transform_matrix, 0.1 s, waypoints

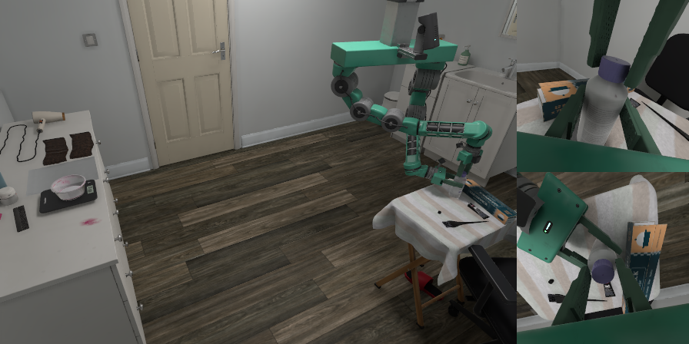R 422 261 786, 0 0 -100, -24 97 0, 40. L 432 272 742, 63 77 -9, 78 -63 0, 51. Base. Camera 1577 -1003 1704, -82 16 -55, 19 98 0
right matrix: -0.970 -0.245 0.000 0.422 -0.245 0.970 0.002 0.261 -0.001 0.002 -1.000 0.786; gripper: 0.040
left matrix: 0.057 0.775 0.629 0.432 0.069 -0.632 0.772 0.272 0.996 -0.001 -0.089 0.742; gripper: 0.051
base: 0.000 0.000 0.000

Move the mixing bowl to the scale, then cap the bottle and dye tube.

right matrix: -0.970 -0.242 0.001 0.422 -0.242 0.970 0.003 0.261 -0.001 0.002 -1.000 0.787; gripper: 0.000
left matrix: 0.057 0.773 0.632 0.432 0.069 -0.634 0.770 0.272 0.996 0.000 -0.089 0.742; gripper: 0.044
base: 0.000 -0.001 0.000
